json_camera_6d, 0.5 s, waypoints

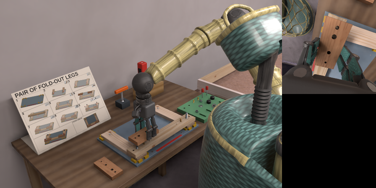R 20 161 1318, 6 88 47, -68 -31 66, 57. Camera 862, -5 -89 -46
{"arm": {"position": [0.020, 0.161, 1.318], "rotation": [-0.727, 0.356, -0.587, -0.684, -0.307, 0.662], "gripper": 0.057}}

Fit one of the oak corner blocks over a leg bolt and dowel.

{"arm": {"position": [0.009, 0.166, 1.311], "rotation": [-0.723, 0.346, -0.598, -0.690, -0.303, 0.658], "gripper": 0.040}}
